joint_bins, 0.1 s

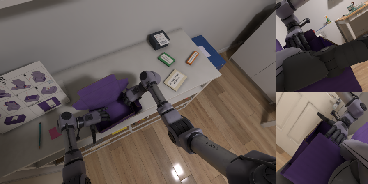R joints 25 0 65 50 -93 -94, 502 -118 851, 1 22 -97, -9 97 22, 34, tips 16 16 123, 22 63 123, 5 66 123, -13 69 122, -33 72 110. L joints 22 0 61 58 -89 -90, 468 86 823, -9 -37 -93, -5 93 -36, 69, tips 120 4 40, 24 -80 126, 5 -81 122, -14 -81 121, -42 -113 95. Torso joints 651. Base. Camera 215 -27 1662, 38 -18 -91, -42 -91 0

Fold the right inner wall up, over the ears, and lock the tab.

128 125 130 119 128 130 50 128 128 128 128 128 128 128 128 128 128 128 128 128 129 128 128 128 128 128 128 128 185 128 128 128 128 128 128 128 128 128 128 128 128 128 128 128 128 128 128 128
